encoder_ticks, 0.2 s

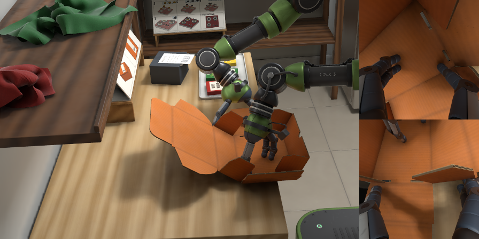R joints -15 19 49 39 -108 -10, 438 37 16, -8 67 -74, 99 13 1, 126, tips 0 -86 140, 12 87 139, -12 84 141. L joints -13 -13 97 -37 -69 -108, 407 208 19, 0 -1 -100, 64 77 -1, 75, tips 0 47 145, 12 -45 146, -12 -45 147. Torso joints 745. Base. Camera 525 1422 912, 6 -85 -52, -100 -2 -8
1879,2268,2600,2487,817,1929,126,0,-86,140,12,87,139,-12,84,141,1901,1901,3157,1622,1266,823,75,0,47,145,12,-45,146,-12,-45,147,745,0,0,2048

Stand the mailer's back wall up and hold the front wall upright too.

1906,2274,2531,2531,824,1777,126,0,-86,139,12,83,141,-12,84,141,1895,1902,3132,1607,1279,848,74,0,45,146,12,-45,148,-12,-46,148,743,0,0,2048
